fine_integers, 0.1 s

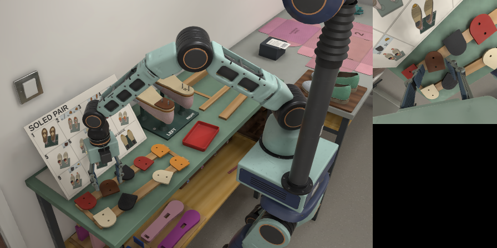R 465 376 49, 0 0 -100, -45 -90 0, 67. Base. Camera -278 934 1006, 47 -63 -62, -80 -60 0
46542,37623,4861,30572,-7196,23,6684,0,0,0

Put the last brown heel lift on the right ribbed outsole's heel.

46529,37599,4548,30641,-7161,34,6685,-2,-3,0
